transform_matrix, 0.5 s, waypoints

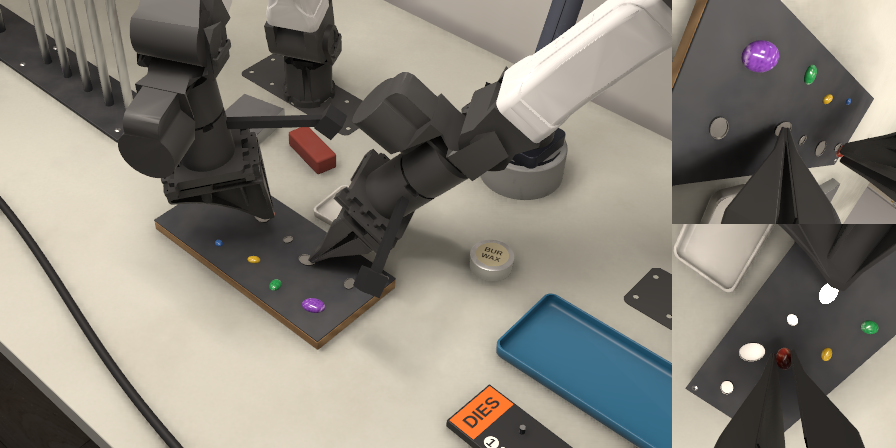R 294 -131 61, -12 6 -99, 63 78 -3, 12. L 289 -58 33, 27 -61 -75, 27 -70 66, 0. Camera 830 493 816, -52 -50 -69, -69 72 -1
right matrix: -0.768 0.629 -0.121 0.294 0.626 0.777 0.063 -0.131 0.134 -0.028 -0.991 0.061; gripper: 0.012
left matrix: 0.925 0.273 0.266 0.289 0.380 -0.697 -0.608 -0.058 0.019 0.663 -0.748 0.033; gripper: 0.000

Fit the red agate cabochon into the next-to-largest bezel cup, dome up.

right matrix: -0.694 0.710 -0.120 0.297 0.706 0.704 0.079 -0.125 0.141 -0.030 -0.990 0.060
left matrix: 0.928 0.263 0.263 0.289 0.370 -0.707 -0.602 -0.057 0.027 0.657 -0.754 0.030
